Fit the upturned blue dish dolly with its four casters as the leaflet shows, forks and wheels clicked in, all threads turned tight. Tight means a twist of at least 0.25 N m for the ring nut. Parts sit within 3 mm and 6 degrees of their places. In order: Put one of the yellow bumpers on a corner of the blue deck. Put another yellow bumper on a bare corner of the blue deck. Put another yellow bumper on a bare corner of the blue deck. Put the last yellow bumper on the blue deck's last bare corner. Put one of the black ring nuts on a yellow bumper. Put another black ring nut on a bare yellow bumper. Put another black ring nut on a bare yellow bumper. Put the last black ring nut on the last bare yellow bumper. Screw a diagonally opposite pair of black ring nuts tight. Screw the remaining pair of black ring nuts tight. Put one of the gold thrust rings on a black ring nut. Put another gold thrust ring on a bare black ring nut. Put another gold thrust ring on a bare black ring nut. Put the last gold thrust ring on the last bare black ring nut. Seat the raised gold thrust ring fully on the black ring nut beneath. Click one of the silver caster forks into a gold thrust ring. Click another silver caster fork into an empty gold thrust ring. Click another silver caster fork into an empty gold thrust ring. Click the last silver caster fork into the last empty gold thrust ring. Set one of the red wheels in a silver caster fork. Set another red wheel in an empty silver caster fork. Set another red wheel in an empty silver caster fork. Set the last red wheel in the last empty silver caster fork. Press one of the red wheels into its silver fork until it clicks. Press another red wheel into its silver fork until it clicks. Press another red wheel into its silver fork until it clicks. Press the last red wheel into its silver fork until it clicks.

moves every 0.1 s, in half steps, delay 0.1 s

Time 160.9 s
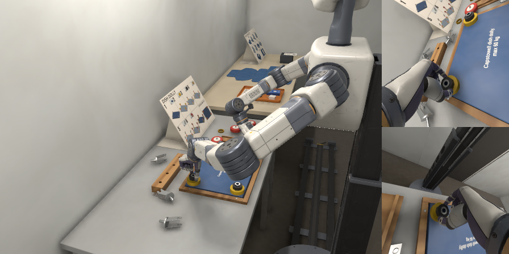C526 R564697587500600501565500424019t514522624i515569625m506544571r490540563l479540556e606629650 L493698538500600499532499405018t515476624i516430625m507456570r490460562l479461556e524618443

R500498500500568502500m500500497r500500497l501501498 L500498500500570500500m500500497r500500497l500500498
R500500500500578500500t502507499m500500497l500500498 L500498500500580498500
R500500500500586500500t502509499i501490498m500500497r500501497l500500498 L500498502502588498500m500500497r499499497l500499498e484518555
R500500502500596500500t502511498i501488497m500500497l500500498e576482526 L500498502502598498500
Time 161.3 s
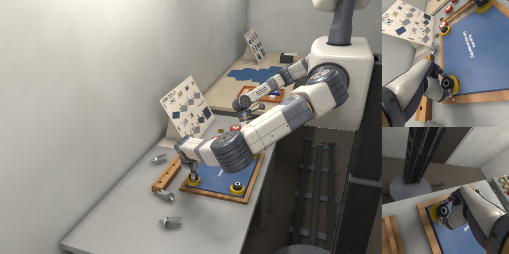C526 R563697587501600500516500401020t515522624i515570626m506544566r490540559l479541554e622629656 L493698537500600499479499402018t516476624i516430625m507456566r491460559l479461553e521619451

R502500500502604500500t502513497i501487496r500501498 L500498502500606500500
R502500500500606500500t503515497i502485496m500501498r500501498l500501499e590510501 L502498502500610500500m500499498r500499499l500499499
R502500500500604502500t503516496i502484495l500501499e596536482 L502498502500608500500
R502500502500602502500i502484496r500501499 L502496502498606500500
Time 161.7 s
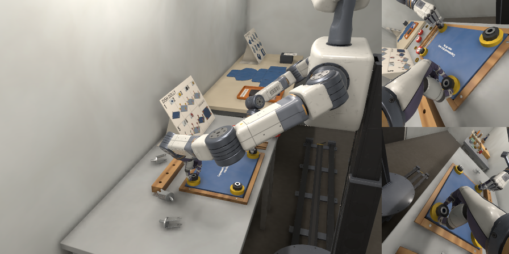C526 R563697587501600501460501409019t514522624i515569625m506544564r490541557l479541552e633627658 L492698537499600500428500430018t517476624i516430625m507456564r490459557l479460552e518620463

R502500500502602500500r500501499 L502498502498604500500r500499499l500499499
R502500500500604500500 L502498502498606500500e495486610
R500498500502610500500e567586417 L502498502498612500500
R500498500502618500500 L502496502498618502500
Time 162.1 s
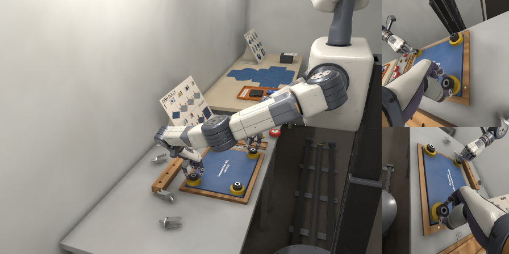C526 R563698587501600500412501452019t515523624i515570625m506545563r490542556l478542551e647637651 L492698537500600501400500491019t517476624i516430625m507455563r490458556l478459551e516619483

R502498500502622500500 L502496502498620502500
R502498500502622500500 L502496502498616500500
R502498500502620498500e501594341 L502496502496582500500
R502500500502622498500 L502496502498542500500
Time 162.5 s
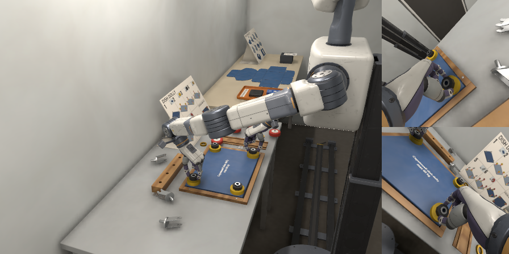C526 R563697587500600499404500527019t515523624i515570625m506545563r490542556l478542551e657656628 L492698537500600502421499562019t517476624i516430625m507455563r490458556l478458551e516616496

R502498500502622498500e459568335 L502496502498512502500
R502498498502618498500
R502498498502582496500 Lt498484496r499499500
hold
